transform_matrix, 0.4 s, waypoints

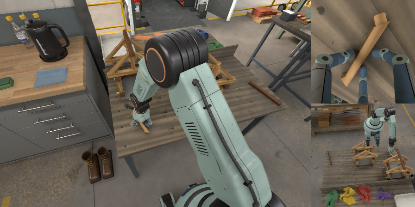R 467 143 797, 11 4 -99, 31 -95 0, 43, tips 0 -30 146, 25 15 146, -25 14 146. Base. Head -17 53. Camera 43 188 1526, 58 -18 -80, -30 -96 0
matrix: 0.945 0.308 0.108 0.467 0.306 -0.951 0.040 0.143 0.115 -0.005 -0.993 0.797; gripper: 0.043; thumb: 0.000 -0.030 0.146; index: 0.025 0.015 0.146; middle: -0.025 0.014 0.146
base: 0.000 0.000 0.000
head: -0.300 0.920

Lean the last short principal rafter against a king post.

matrix: 0.945 0.305 0.119 0.467 0.302 -0.952 0.039 0.143 0.125 -0.001 -0.992 0.797; gripper: 0.014; thumb: 0.000 -0.016 0.147; index: 0.014 0.008 0.146; middle: -0.014 0.008 0.146
head: -0.299 0.920
